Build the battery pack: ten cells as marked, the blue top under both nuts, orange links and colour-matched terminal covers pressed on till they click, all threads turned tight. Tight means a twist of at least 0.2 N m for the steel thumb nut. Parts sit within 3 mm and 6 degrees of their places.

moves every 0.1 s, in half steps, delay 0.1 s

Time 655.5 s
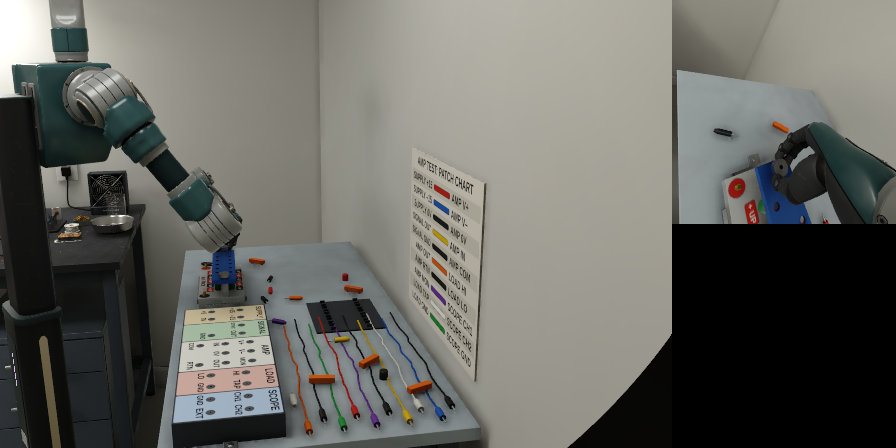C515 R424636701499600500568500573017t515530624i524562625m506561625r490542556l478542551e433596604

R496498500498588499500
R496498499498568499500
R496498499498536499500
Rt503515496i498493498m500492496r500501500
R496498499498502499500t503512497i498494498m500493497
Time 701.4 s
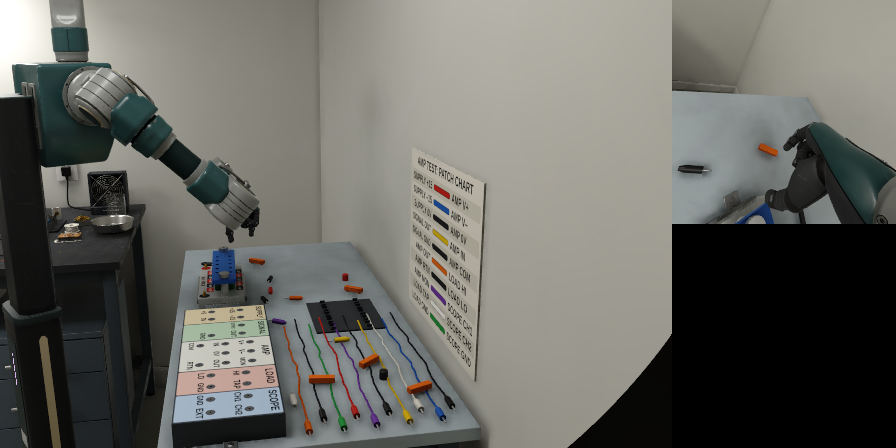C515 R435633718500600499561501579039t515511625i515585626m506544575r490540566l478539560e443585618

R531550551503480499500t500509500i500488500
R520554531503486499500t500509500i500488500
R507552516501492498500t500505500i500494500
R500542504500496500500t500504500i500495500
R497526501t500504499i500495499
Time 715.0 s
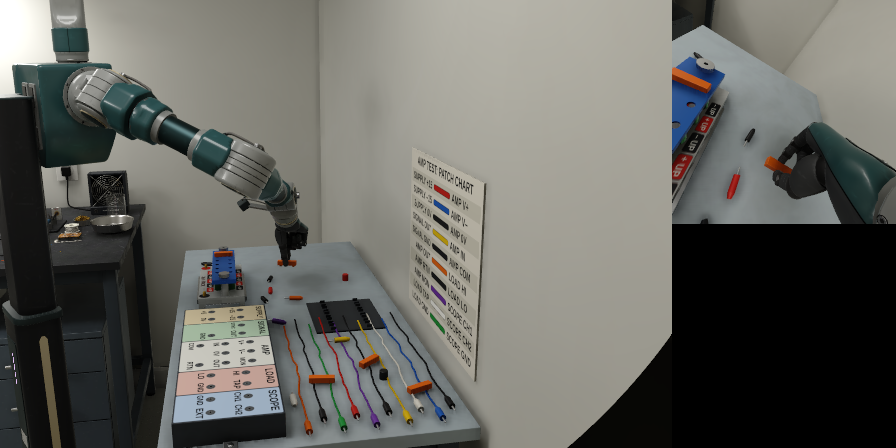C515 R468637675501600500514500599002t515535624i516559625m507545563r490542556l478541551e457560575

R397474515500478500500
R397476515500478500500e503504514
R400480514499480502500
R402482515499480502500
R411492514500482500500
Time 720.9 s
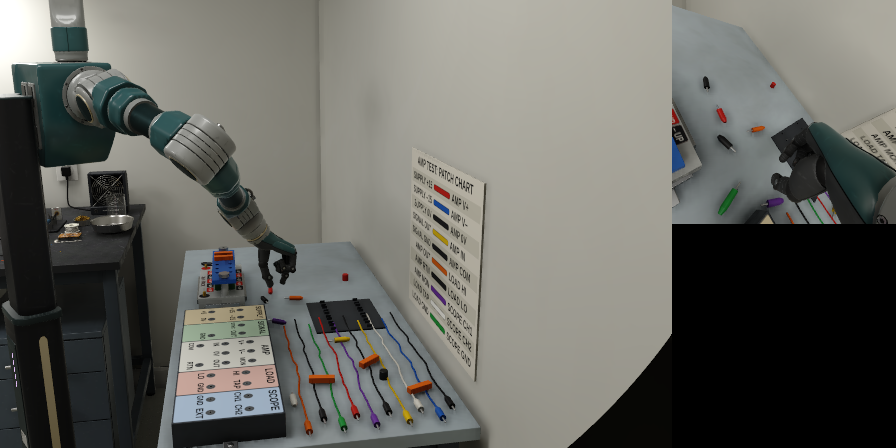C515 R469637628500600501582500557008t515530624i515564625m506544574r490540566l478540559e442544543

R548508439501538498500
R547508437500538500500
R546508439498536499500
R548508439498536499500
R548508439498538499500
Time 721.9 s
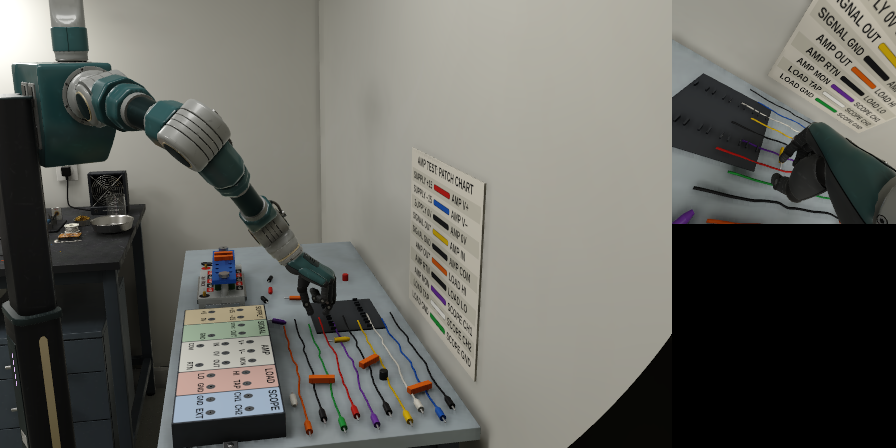C515 R495642594500600501600500493008t515530624i515564625m506544574r490540566l478540559e441538540

R546508439498538499500
R548508439500538500500
R548506439500536500500
R548508439498536499500
R546510439498536499500e509520514
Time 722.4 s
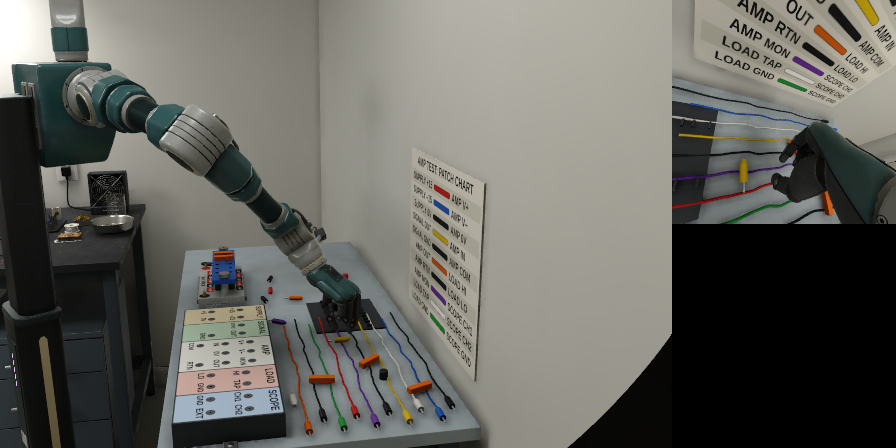C515 R508644578500600501592500460008t515530624i515564625m506544574r490540566l478540559e442541542

R544510444498534499500
R539508451501530498500
R525514463500524500500
R516516476498516499500
R506514490
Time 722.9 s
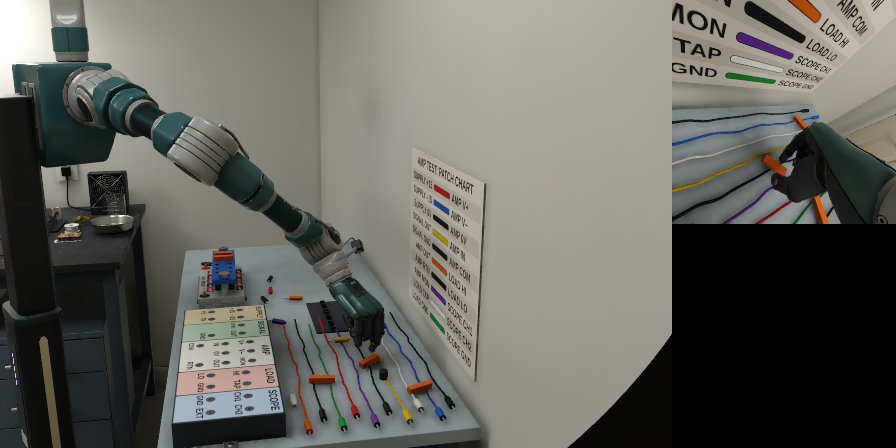C515 R518648564500600501576501435008t515530624i515564625m506544574r490540566l478540559e444546545

hold
hold
hold
hold
R498498499t500498500i500502500
hold
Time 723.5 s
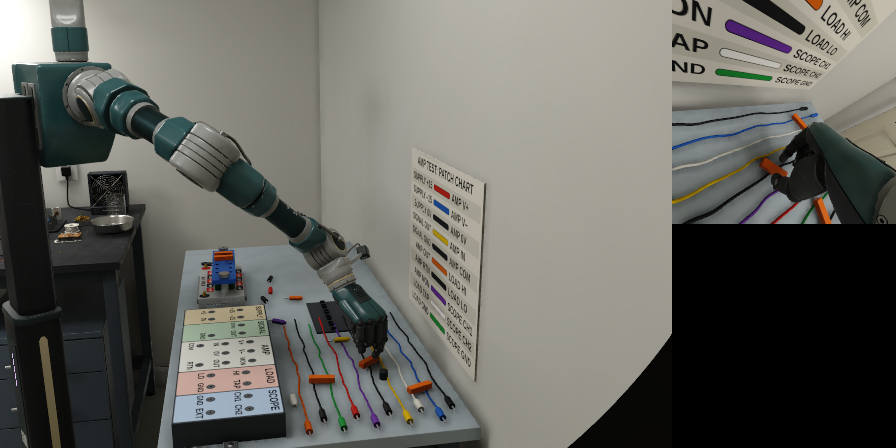C515 R520650562500600500574500433009t515530624i515564625m506544574r490540566l478540559e444548546

R498502499
R498508499
R498514499500502500500
R497516501
R497514501
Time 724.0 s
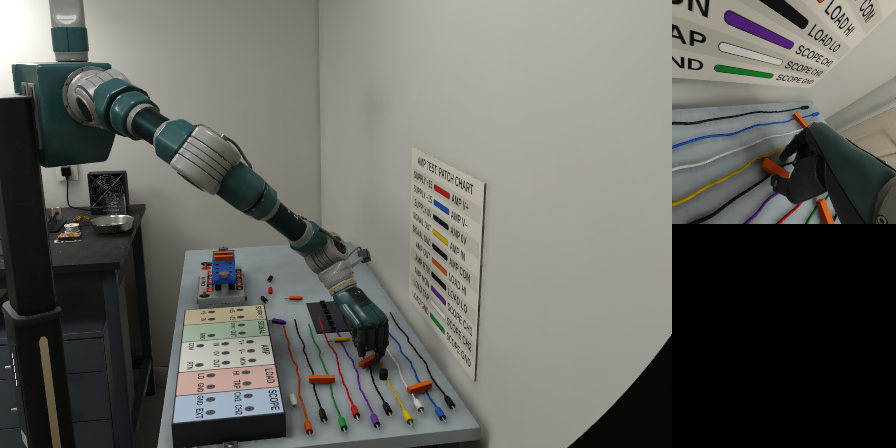C515 R520652562500600500574500433011t515528624i516565625m506544574r490540566l478540559e444550547

R498508499
hold
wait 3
Rt500503500i500498500
Rt500506500i500496500
Ri500495500
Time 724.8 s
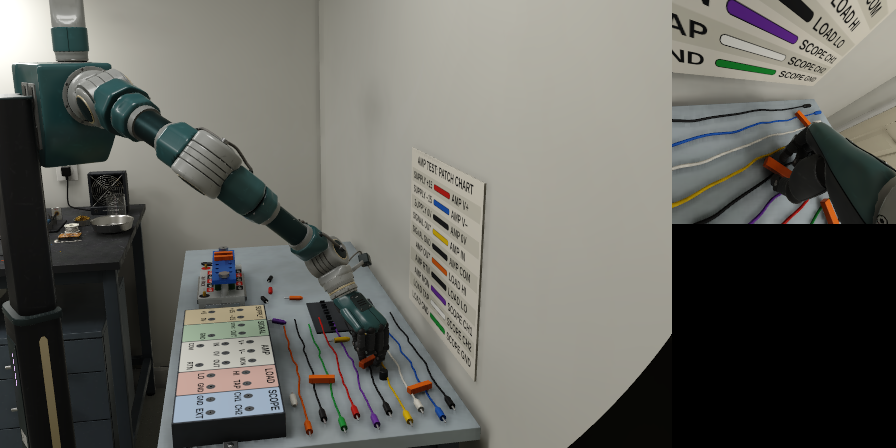C515 R520654562500600500574500433009t515530624i516565625m506544574r490540566l478540559e444552548

Rt500505500i500495500
Rt499504500i500495500
Rt500501499i500498499
Rt501505498i501495498m500500499r500500499
R496500500t501510497i501491497m500500497r500500497l500500498
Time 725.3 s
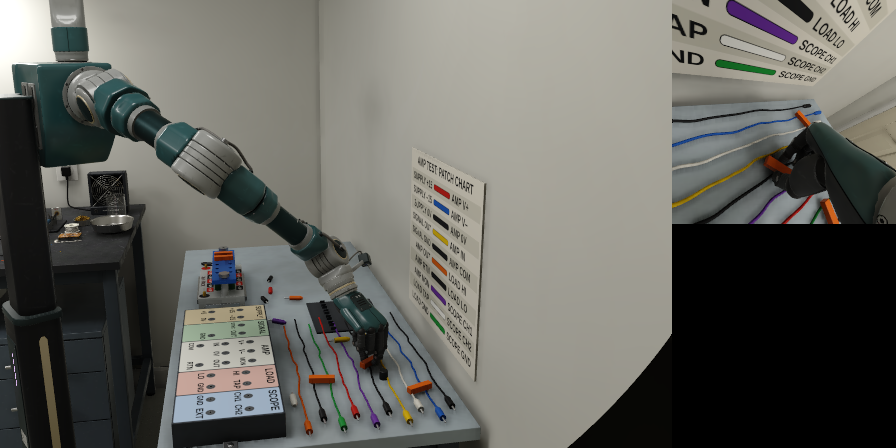C515 R520654562500600500574500433003t515534625i516560625m506544574r490540566l478540559e444552548

R495498502t501512497i502490497l501500497
R493486506500496500500i502490497m500500497r500500497
R489472511500492500500i502489496m500500497r500500497l501501498
R479470522501484498500m500500497r500500497l500500498
R465474534501478498500m500500497r500500497l500500498
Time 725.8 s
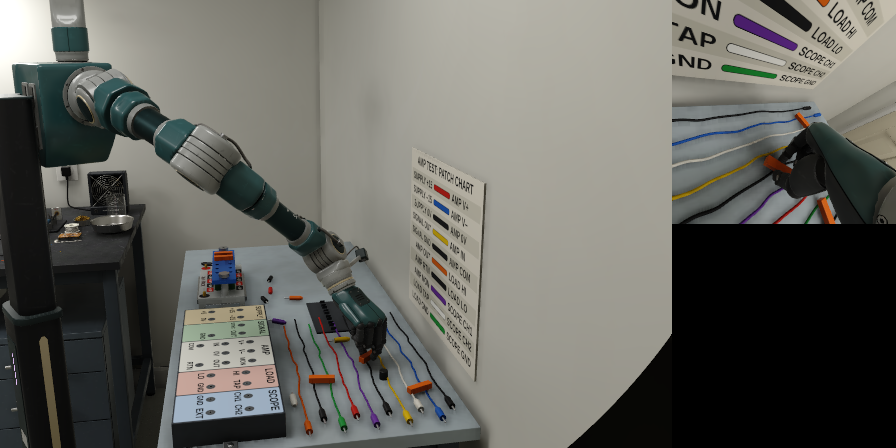C515 R519650564501600500577500436001t515535624i516559625m506544570r490540561l479540556e444550547

R454480546500470500500
R450482556500464500500t501511496m500500497r500501497l500501498
R446484560500462500500
R446484560500462500500i501490497m500500497l500501498
R446488560500462500500m500500497r499501498l500501498
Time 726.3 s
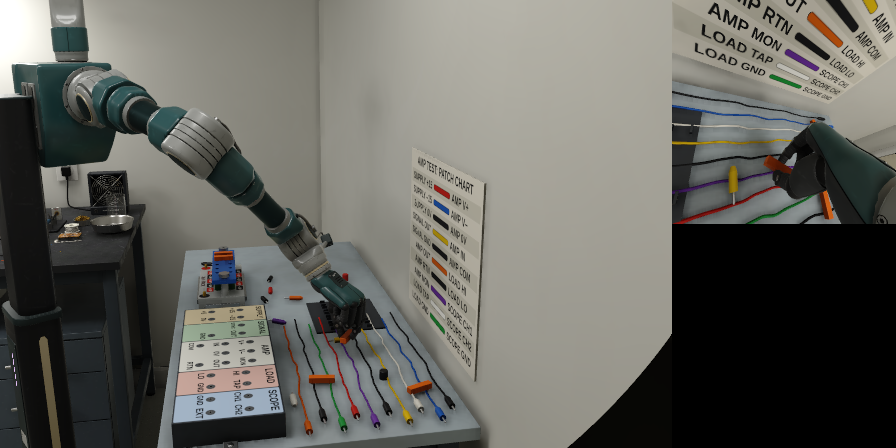C515 R508646577501600500592499461002t515535624i516559625m507544566r490541558l479541553e442542542

R446488560502462501500
R446488560502462501500
R447488559500462500500
R447488559500460500500
R446488560500460500500
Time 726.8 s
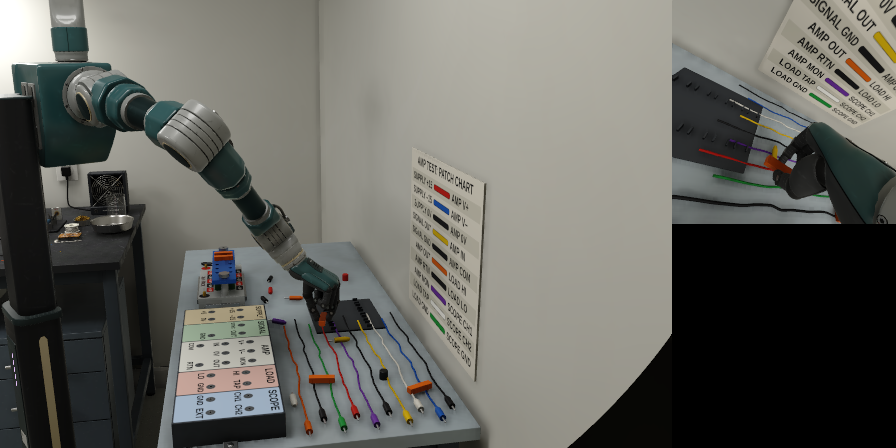C515 R495643593501600500600499495001t515536624i516560625m507544563r490542556l478542551e441538541

R446486560500462500500
R446486560500462500500
R447488559502462501500
R447488559502462501500
R449488559500462500500
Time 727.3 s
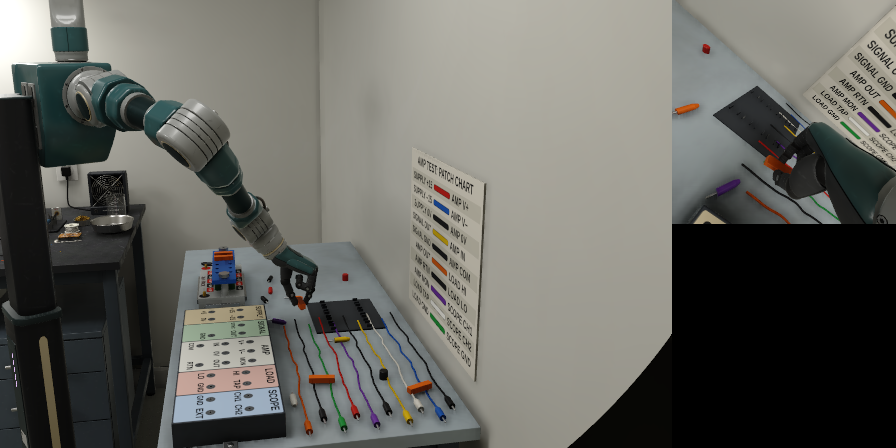C515 R481640609501600500595499530001t515536624i516560625m507544563r490542556l478542551e441538540

R448486561500462500500
R446486560500462500500
R446486560500462500500
R446488560502462501500
R448488561502462501500
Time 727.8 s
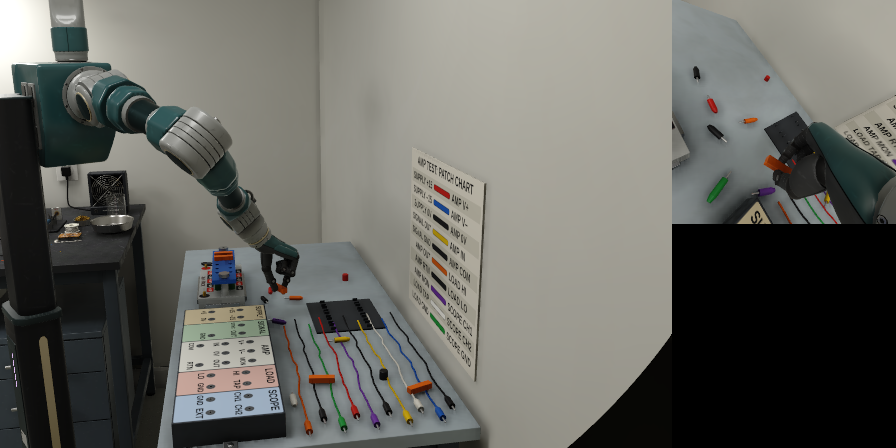C515 R468637625501600500579499561001t515536624i516560625m507544563r490542556l478542551e441541542

R449488559500462500500e511516515
R446486560500462500500
R447486559500462500500
R445488558499462502500
R449488559500462500500
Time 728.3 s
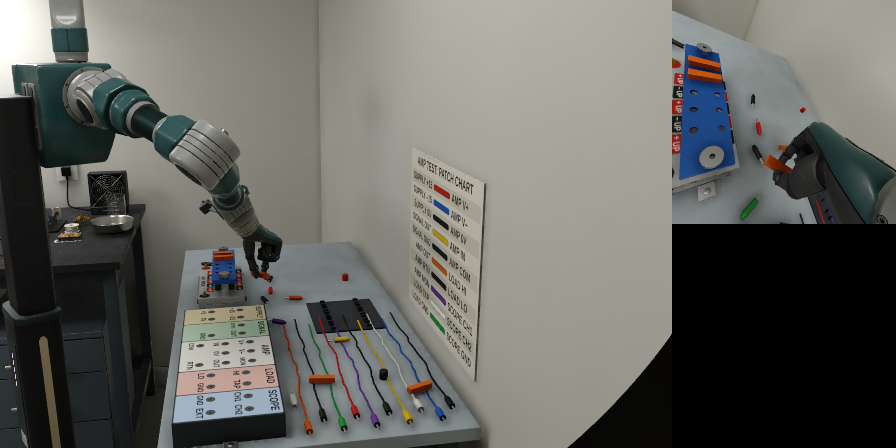C515 R455634641501600500554500584001t515536624i516560625m507544563r490542556l478542551e444547546

R449488559500462500500
R446488560500462500500
R446488560500462500500
R445488558502462501500
R447488559500462500500
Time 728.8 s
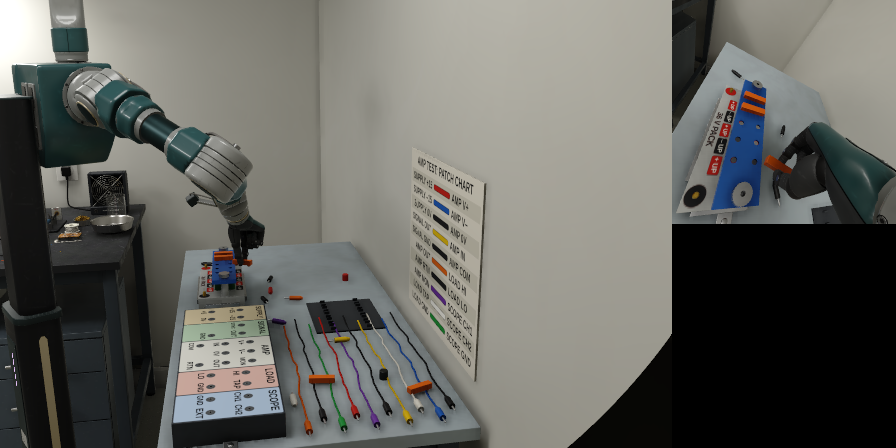C515 R442631657501600500522500598001t515536624i516560625m507544563r490542556l478542551e448556555

R447490559500462500500e525518557
R449494557500462500500
R457502550500466500500
R463510539500472500500
R476518523500482500500
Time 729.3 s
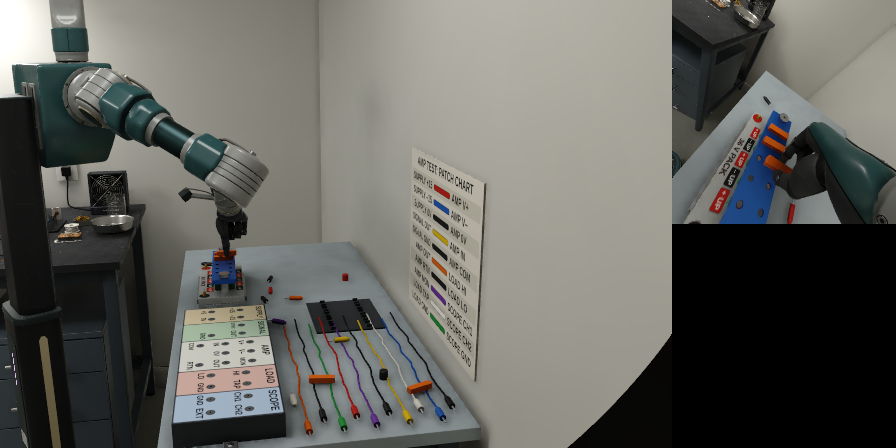C515 R431630672501600499489501599001t515536624i516560625m507544563r490542556l478542551e454562570

R487524510500490500500
R493518502
Rt501510497i502488496m500501500r500501500
hold
hold
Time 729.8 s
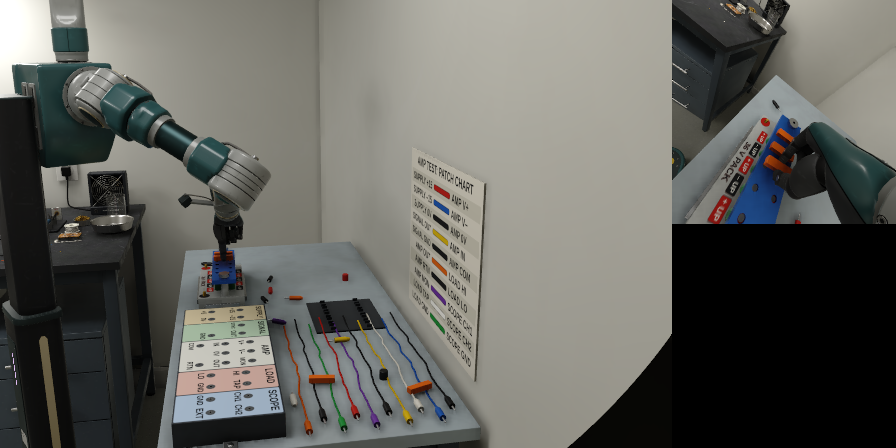C515 R428634674501600499482501598002t515536624i516560625m507545563r490542556l478542551e455565574

R498502499
R498506499499502502500
R499508497
R498508499
R498508499
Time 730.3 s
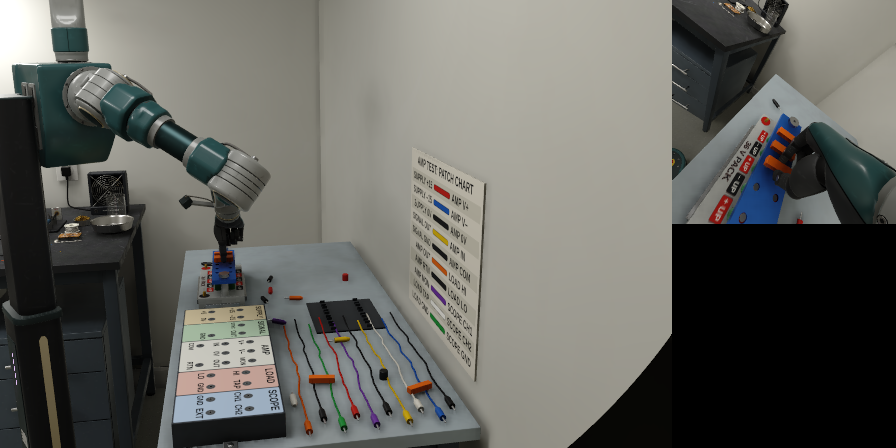C515 R429635674500600499483501599002t515535624i516560625m507545563r490543556l478542551e454565574

R496506500
R496504500
R497504501
hold
hold
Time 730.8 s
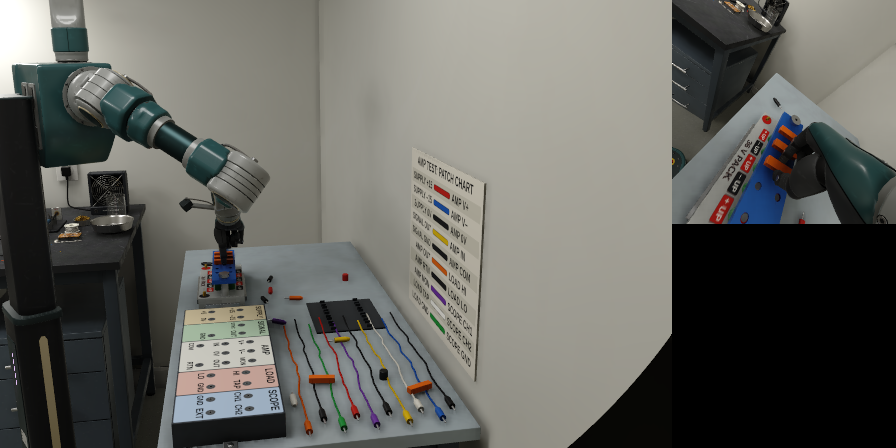C515 R429637674500600499483501599002t515535624i516559625m507545563r490543556l478542551e454565574

Rt501508498i501492498
Rt500503499i500497499
Rt500499500i500501500
Rt500499500i500501500
Rt500498500i500502500
Rt500498500i500502500
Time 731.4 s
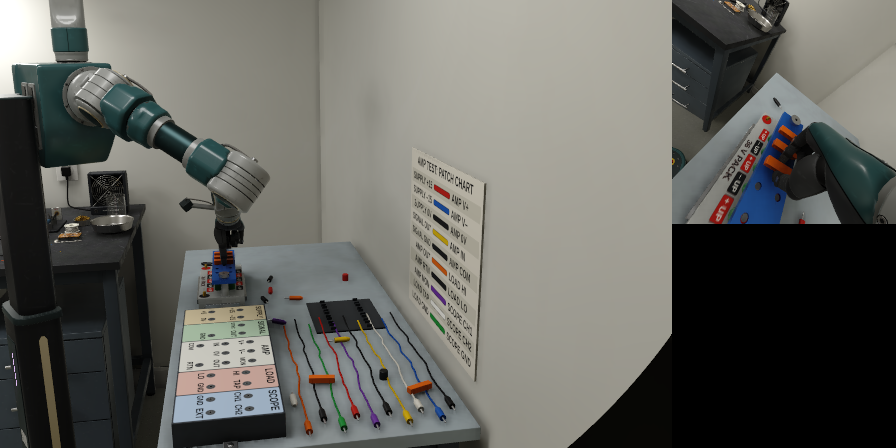C515 R429637674500600499483501599005t515533624i516561625m507545563r490543556l478542551e454565575

Rt500498500i499503500
hold
R496498499
R496490499
R496480500t500499500m500500502r500499502l500499501
R497474501m500498504r500499504l500499504
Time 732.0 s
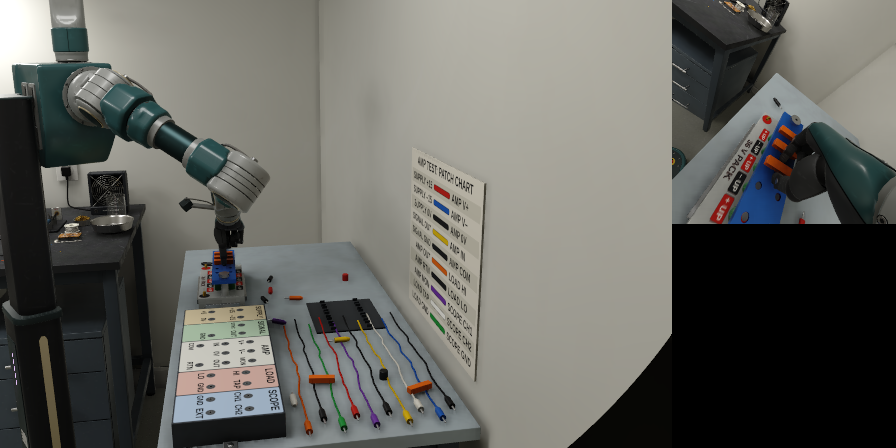C515 R429636673500600499483501599008t515531624i515564625m507545563r490543556l478542551e454565574

R498476499t500499500m500499507l500499503
R498484499m500500505r500499506l501499505
Rm500500503l500500503
Rm499500502r500499505l500500503
Rm499500502r500500502
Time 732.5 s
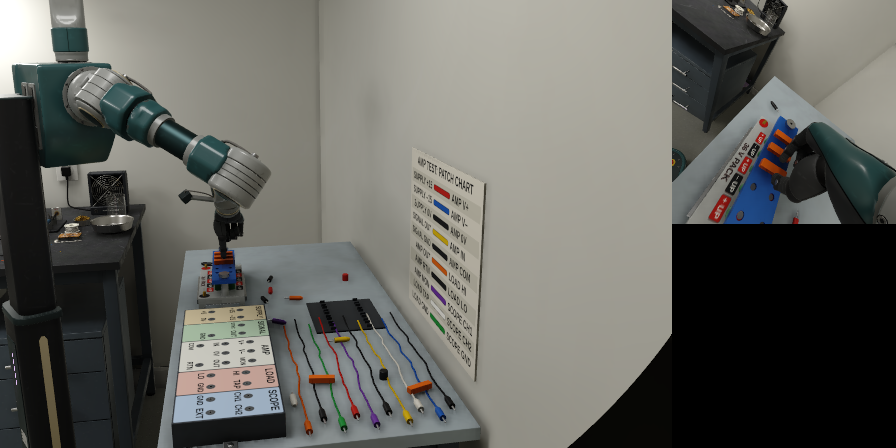C515 R429632673500600499483501599009t515530624i515564625m507544570r490541563l478540557e455563574

R498498499500502500500t500497500i500502500m500500502r500500502
R503490488500506500500t500491500i500508500m500500502l501500501
R512484470499512497500t500486500i500513500m500500502
R528488445496522494500t500483500i500516500m500500502
R540500421494530493500l500499501
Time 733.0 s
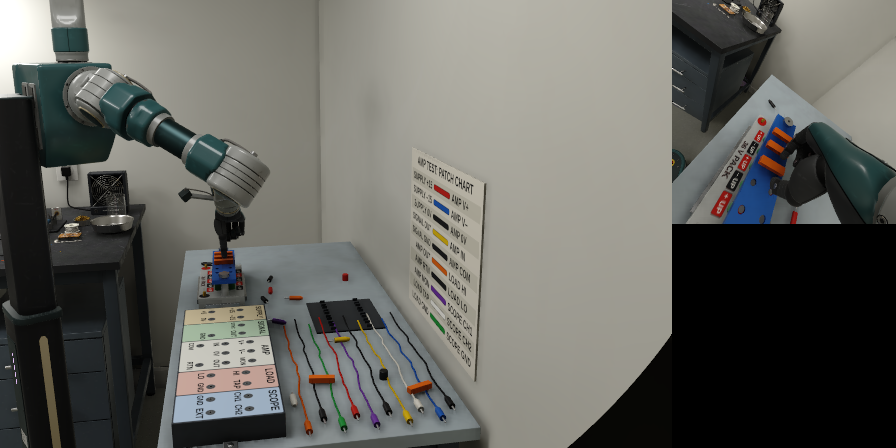C515 R430630671500600499488501599020t515522624i515572626m506544573r490540566l479540558e454562570

R547508409494534493500i500506500m500500501
R547512409496534494500
R546512411496534494500
R545514413494534493500
R546514411494536493500
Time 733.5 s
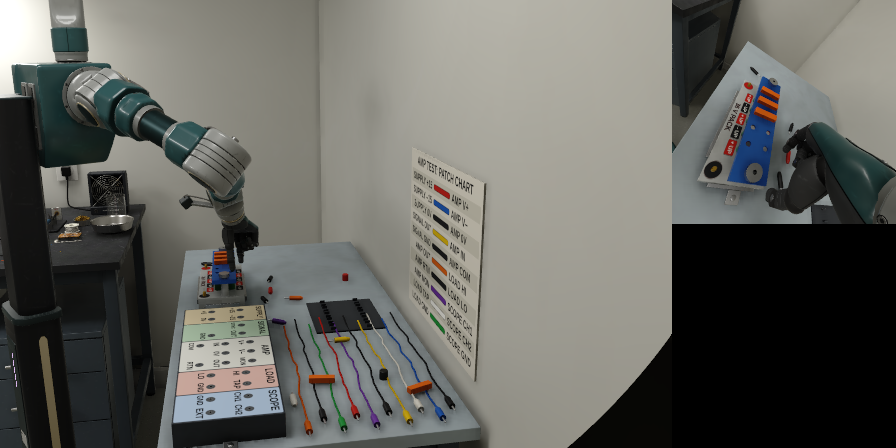C515 R442632647504600494517505598038t515510624i515583626m506544574r490540566l478539559e447551551

R546514411494536493500
R548512411495534491500
R548512411494534493500
R547514409494536493500
R546514411494536493500
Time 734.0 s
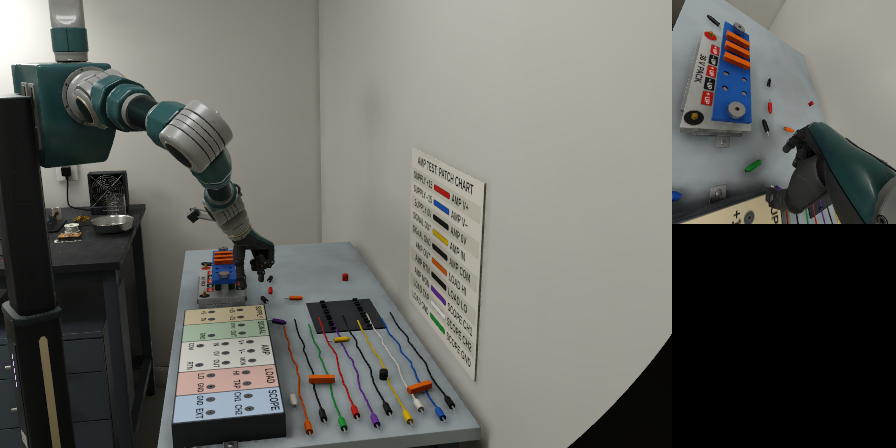C515 R455635623507599487548508588038t515510624i515583626m506544574r490540566l478539559e441537541

R546514411494534493500
R548512411494534493500
R548512411492536493500
R548514411492536493500
R548514411495534491500
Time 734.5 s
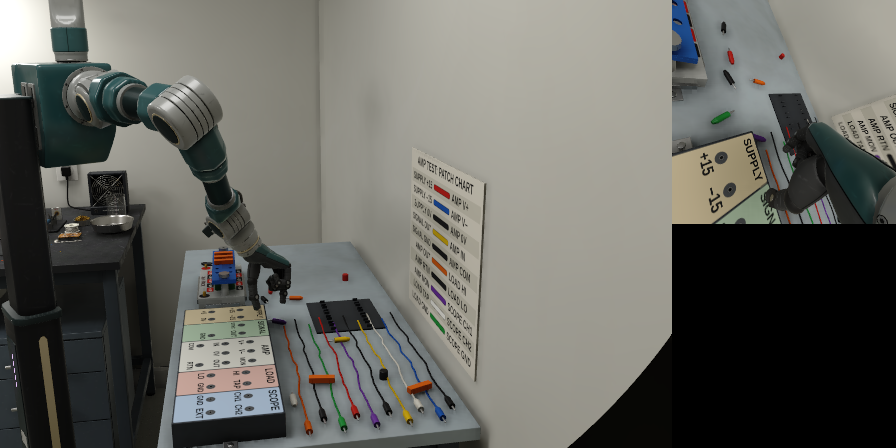C515 R468639599508598480573508568038t515510624i515583626m506544574r490540566l478539559e438527537

R549512410495534491500
R549512410494536493500
R549512410494536493500
R548514411494534493500
R548514411494534493500
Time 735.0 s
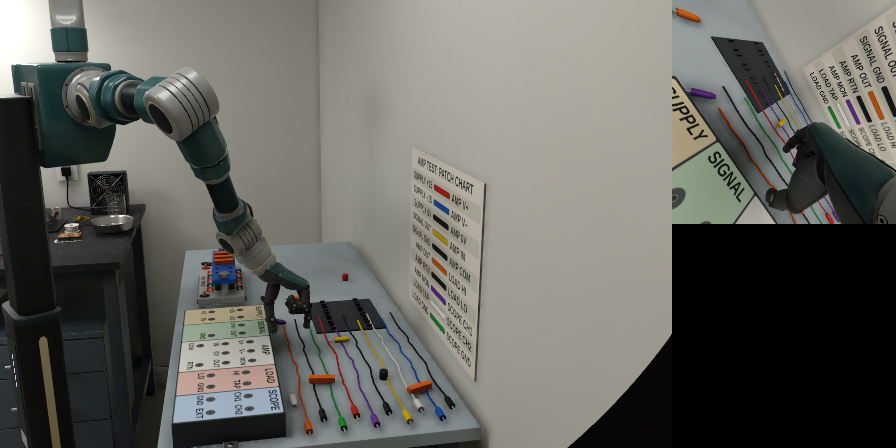C515 R481642574506596473591506541038t515510624i515583626m506544574r490540566l478539559e438524537

R548514411494534493500
R547514413494534493500
R541514424494530493500
R533514438496526494500
R522516459498518495500
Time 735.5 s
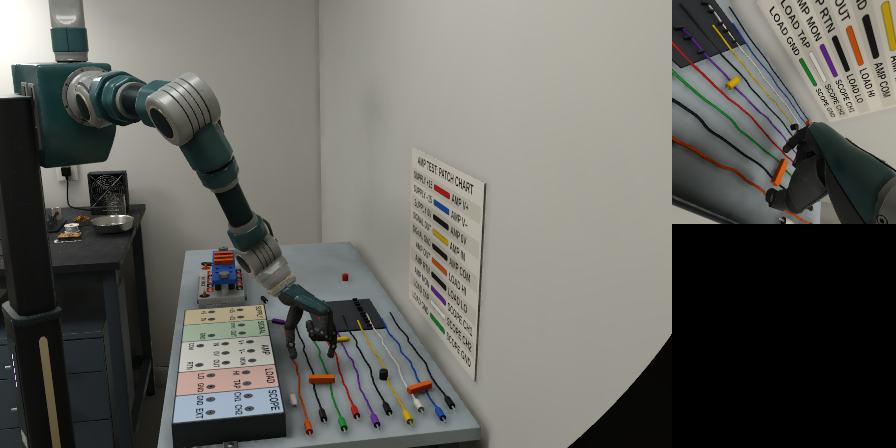C515 R493646551502595468599502511038t515510624i515583626m506544574r490540566l478539559e438527537

R511516477497510497500
R502512490
R499502497
hold
hold
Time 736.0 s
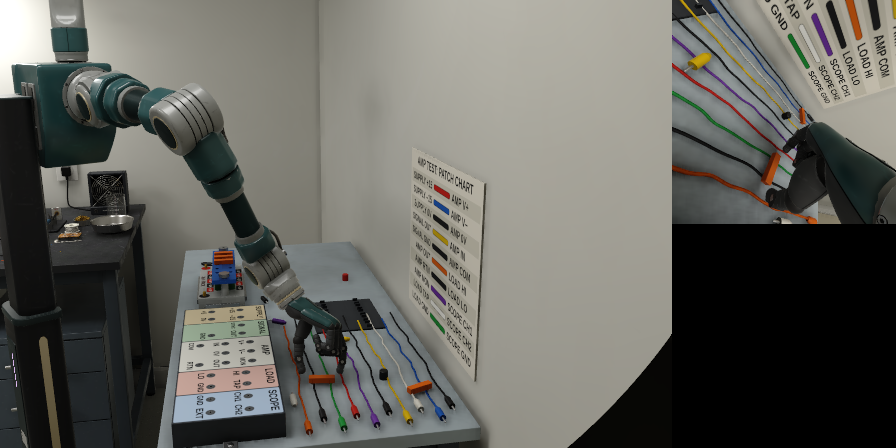C515 R496650544501594466600500502038t515510624i515583626m506544574r490540566l478539559e439531538

R499504502
R502510501
R500514500
R500514500
R497514501
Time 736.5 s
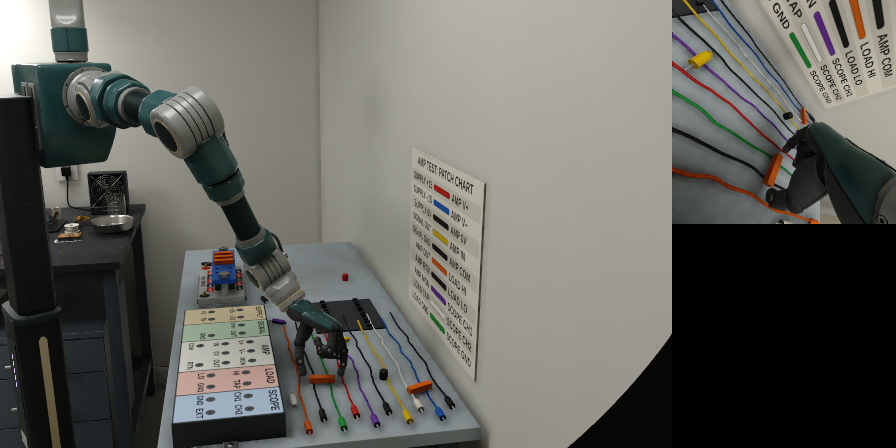C515 R497652544501594466600500503038t515510624i515583626m506544574r490540566l478539559e439532538

R497510501
hold
hold
hold
Rt500506500i500495500
hold
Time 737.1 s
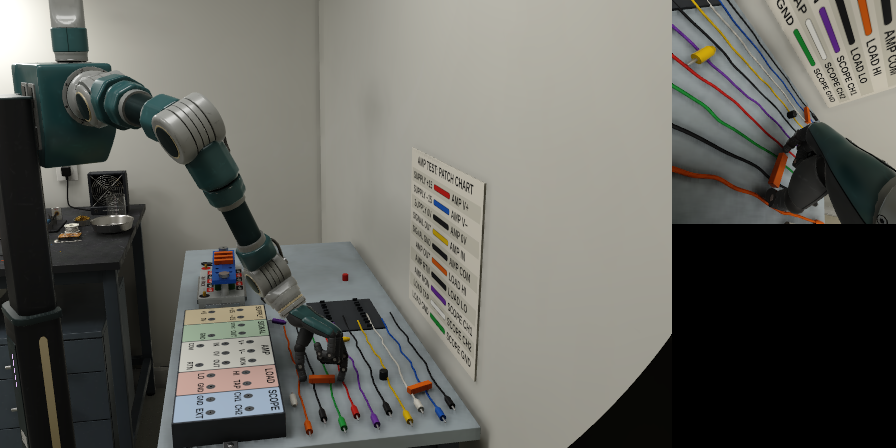C515 R497654544501594466600500503038t515510624i515583626m506544574r490540566l478539559e439535538

hold
Rt500504500i500495500
Ri500495500
Rt500501500i500498500
Rt501506499i501494499m500500498r500500498l501500499
Rt501511498i501490498m500500497r500500497l501500497
R497490501i501490498m500500497
R497476503t501513498i501488498m500500497r500500497l501500497
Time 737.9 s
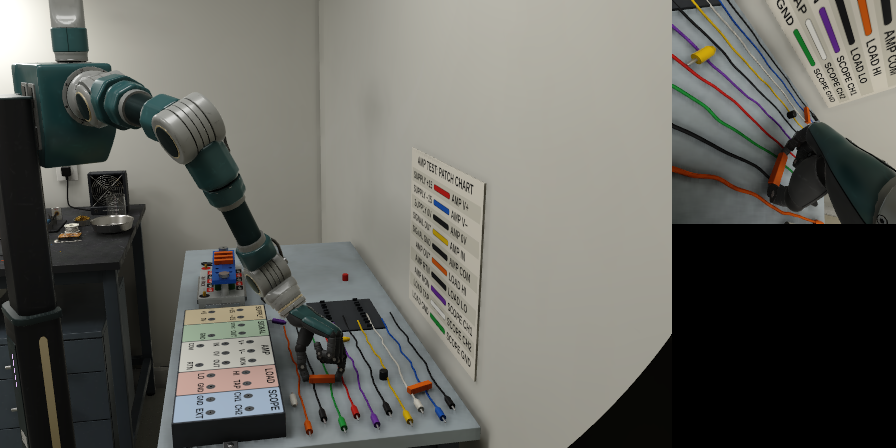C515 R497654544501594466600500503029t515516624i515577625m506544572r490540565l479539558e439535538

R490462515t501512499m500500497r500500497
R478456534500498500500m500500497l501501498
R465458557m500500497r500500497l500500498
R452466578500498500500
R445472590500496500500m500500497r500501497l500500498
